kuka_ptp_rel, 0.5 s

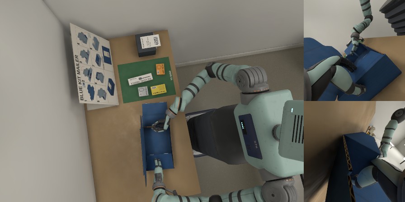R joints 8 30 -28 112 37 -30 -68, 481 -119 57, 93 -1 -36, 2 100 3, 0, tips 14 33 104, 18 42 105, 4 43 105. L joints 40 22 -14 76 112 -105 -35, 494 95 70, -1 -27 -96, 5 96 -27, 49, tips 12 -8 104, 18 -70 105, 4 -71 106. Torso joints 313. Base. Camera 516 -92 1209, -5 -15 -99, -98 18 2

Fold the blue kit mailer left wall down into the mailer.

L: PTP_REL {A1 -1.24, A2 -0.68, A3 -4.71, A4 6.59, A5 -17.91, A6 3.87, A7 -3.53}
L: GRIP(34.7)
L: SET_thumb({thumb_x -0.1, thumb_y -6.9, thumb_z -0.9})
L: SET_index({index_x -0.9, index_y 3.9, index_z -0.9})
L: SET_middle({middle_x 0.1, middle_y 1.2, middle_z -0.6})
